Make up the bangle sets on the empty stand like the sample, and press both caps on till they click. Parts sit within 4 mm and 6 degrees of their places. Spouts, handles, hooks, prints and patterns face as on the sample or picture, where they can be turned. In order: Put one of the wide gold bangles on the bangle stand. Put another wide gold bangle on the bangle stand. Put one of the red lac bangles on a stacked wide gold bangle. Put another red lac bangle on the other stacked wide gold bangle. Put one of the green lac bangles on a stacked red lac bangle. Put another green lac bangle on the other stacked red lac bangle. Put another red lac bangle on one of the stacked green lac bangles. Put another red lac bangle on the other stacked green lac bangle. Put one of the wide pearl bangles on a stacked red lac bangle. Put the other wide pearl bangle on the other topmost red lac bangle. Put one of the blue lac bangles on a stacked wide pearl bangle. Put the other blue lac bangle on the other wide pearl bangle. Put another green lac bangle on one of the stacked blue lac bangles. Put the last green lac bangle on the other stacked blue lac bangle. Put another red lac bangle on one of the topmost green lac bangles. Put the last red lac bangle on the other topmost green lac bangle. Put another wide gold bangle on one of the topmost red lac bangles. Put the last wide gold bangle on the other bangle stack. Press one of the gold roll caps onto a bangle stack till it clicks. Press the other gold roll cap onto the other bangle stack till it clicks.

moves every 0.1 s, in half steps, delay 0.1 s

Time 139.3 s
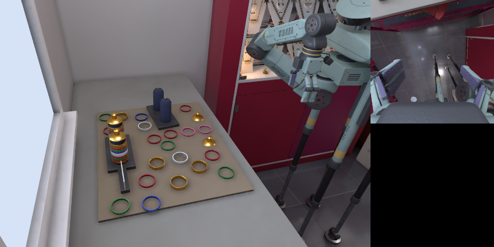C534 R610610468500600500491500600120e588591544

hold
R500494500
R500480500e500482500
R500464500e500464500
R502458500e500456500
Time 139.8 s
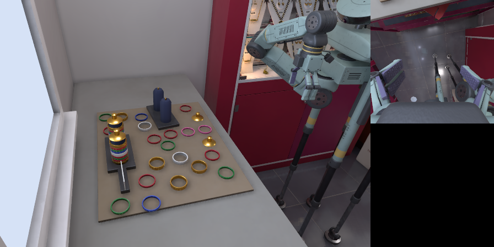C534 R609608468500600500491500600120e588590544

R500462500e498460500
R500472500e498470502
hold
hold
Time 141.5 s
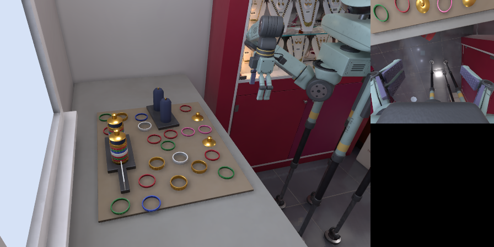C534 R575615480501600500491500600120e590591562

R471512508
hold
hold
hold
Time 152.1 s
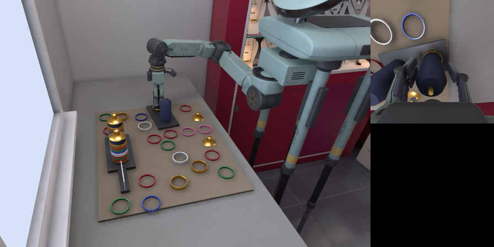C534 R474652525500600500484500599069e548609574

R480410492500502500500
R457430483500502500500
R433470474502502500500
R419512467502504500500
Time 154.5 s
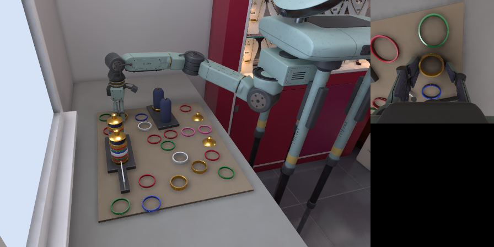C534 R432664508500600500491500600060e514614545

hold
hold
hold
R506474499
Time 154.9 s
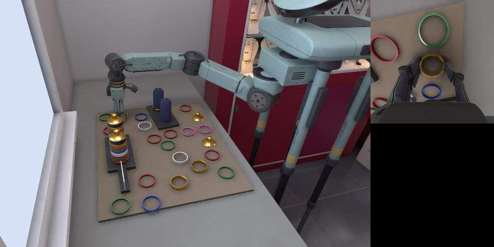C534 R432664508500600500491500600058e514614545

R516444497
R540424493
R563426490
R577430489
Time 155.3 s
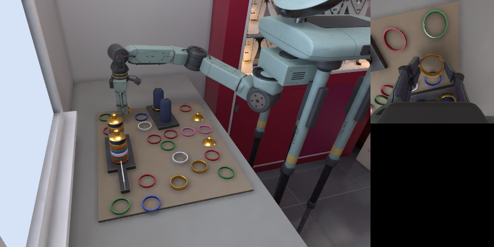C534 R438652507499600500491500600058e516609547

R581434488
R579436489
R579436489e544460525
R585438487
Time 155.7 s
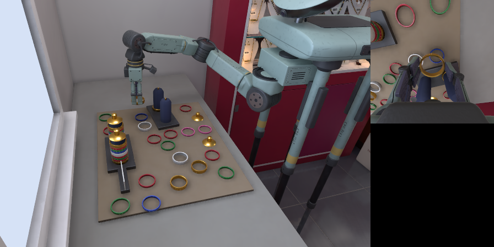C534 R455638505499600500491499600058e526601555

R591446486
R595466485
R595486485
R574502490
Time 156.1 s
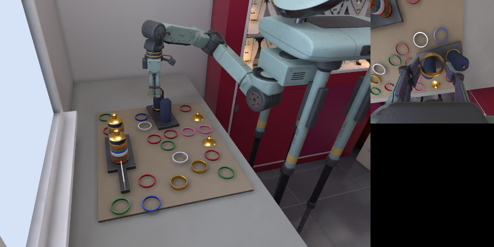C534 R476628502499600501491499600058e537595561

R546510494
R520508496
hold
hold
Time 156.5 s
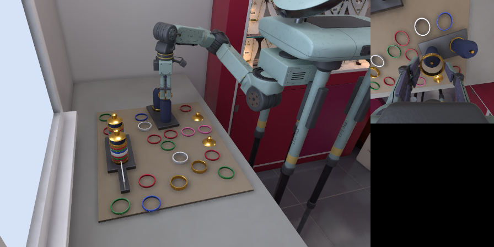C534 R484629501500600500491500600058e542595565

R500500500
R502504500
R502516500
R500528500
R500538500
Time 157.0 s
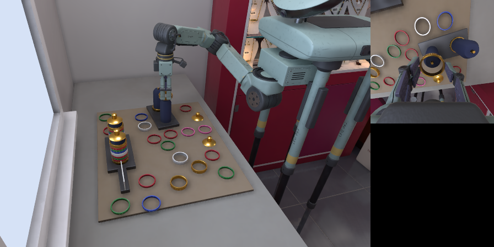C534 R484631501500600500491500600058e542596565

R500546500e502518510
R500562500e503524512
R500580502e501534514
R500588500
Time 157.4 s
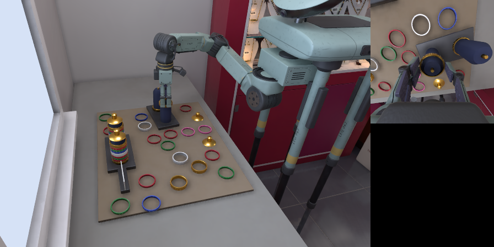C534 R484641501500600500491500600058e542600567

R500584500
R500554500
R500526500500500500511
R500506500
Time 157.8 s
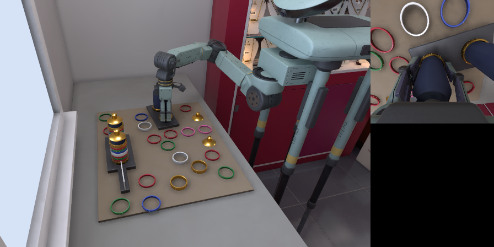C534 R484657501500600500491500600058e542608570

R500502500
hold
hold
hold
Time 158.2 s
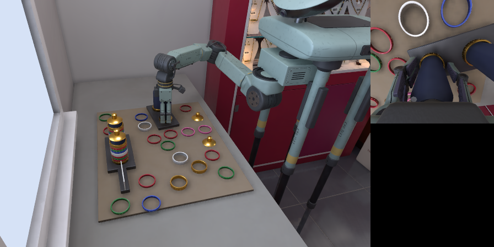C534 R484659501500600500491500600069e541609570

R500468500
R500436500
R500412500
R502404502
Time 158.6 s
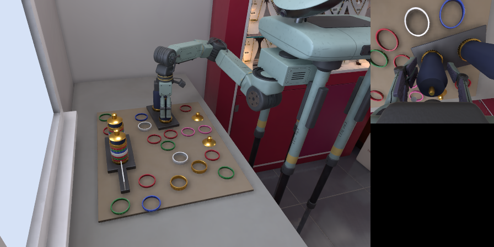C534 R484652501500600500491500600069e542605569

R511404514
R523418532
R541452557500500500500
R553488574e576508541
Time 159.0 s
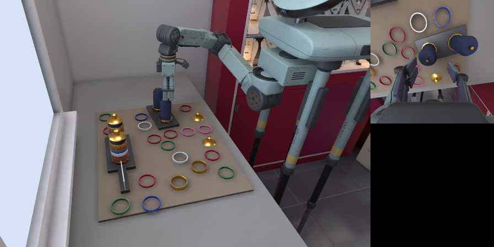C534 R487632504500600500491500600069e545597568

R558520579e596510545
R555544572e598508538
R544566560e579528532
R536582552e562548529
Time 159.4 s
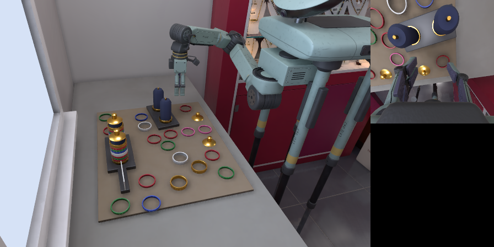C534 R500637522499600500491500600069e564599577

R533588546e557558528
R529582541e552554521
R523564530e540540514
R514542517
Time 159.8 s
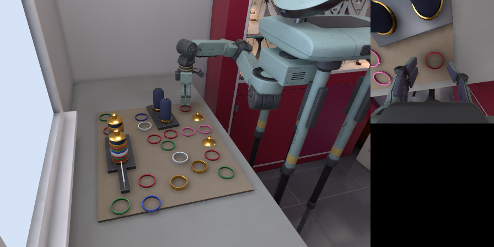C534 R506655531500600500491500600069e577611583

R506520507
hold
hold
hold
R500520500
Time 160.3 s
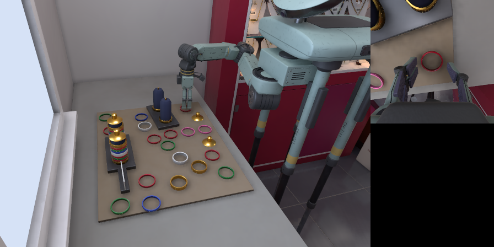C534 R507659533500600500491500600069e580614584

R500538498
R500532498
R500516500500500500479
R500506500
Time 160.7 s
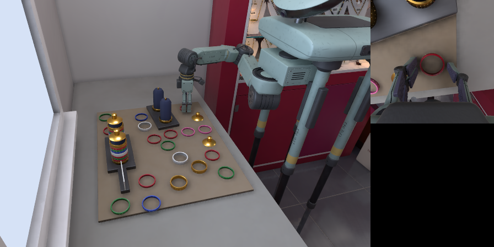C534 R507665532500600500491500600069e580617584

R500506500
hold
hold
hold
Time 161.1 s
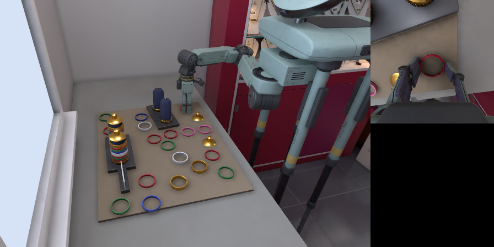C534 R507666532500600500491500600058e580617584

hold
R498470498
R491440498
R476420495
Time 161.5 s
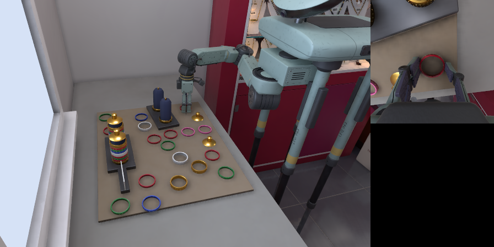C534 R507665532500600500491500600058e580616584

R461412492500502500500
R453410490
R450412488500502500500
R442420486e445448471
